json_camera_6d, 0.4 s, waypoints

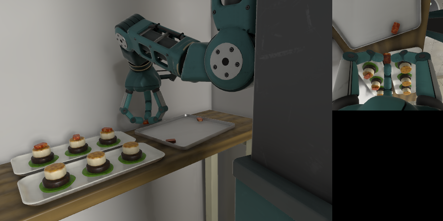R -54 34 659, 6 97 25, -8 25 -96, 19, tips 0 -19 136, 15 9 137, -15 9 136. Base. Camera 255, -5 -97 -24
{"arm": {"position": [-0.054, 0.034, 0.659], "rotation": [0.995, -0.035, -0.094, -0.082, 0.251, -0.964], "gripper": 0.019, "thumb": [0.000, -0.019, 0.136], "index": [0.015, 0.009, 0.137], "middle": [-0.015, 0.009, 0.136]}, "base": [0.000, 0.000, 0.000]}

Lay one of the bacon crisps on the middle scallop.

{"arm": {"position": [-0.130, 0.062, 0.562], "rotation": [0.998, -0.053, -0.015, -0.002, 0.238, -0.971], "gripper": 0.016, "thumb": [0.000, -0.018, 0.135], "index": [0.013, 0.007, 0.135], "middle": [-0.014, 0.008, 0.135]}, "base": [0.000, 0.000, 0.000]}
